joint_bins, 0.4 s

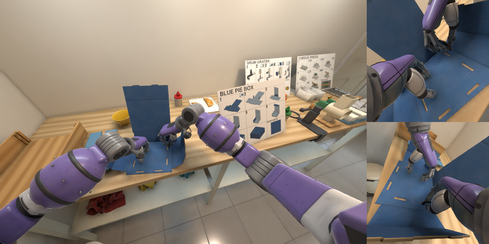R joints 61 23 -39 89 57 -74 -23, 527 -46 37, -1 -1 -100, 49 87 -1, 9, tips 14 45 122, 20 56 123, 4 83 125, -13 84 122. L joints 62 36 -58 105 32 -69 37, 510 79 18, -1 0 -100, -94 35 1, 41, tips 15 -19 125, 21 -75 125, 4 -76 125, -12 -76 121. Torso joints 470. Base. Camera 146 -21 508, 73 -18 -66, -24 -97 0

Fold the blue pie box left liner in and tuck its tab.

124 126 125 122 125 133 123 0 128 128 128 128 128 128 128 128 128 128 128 128 128 128 128 128 128 128 128 124 128 128 127 128 128 128 128 128 128 128 128 128 128 128 128 128
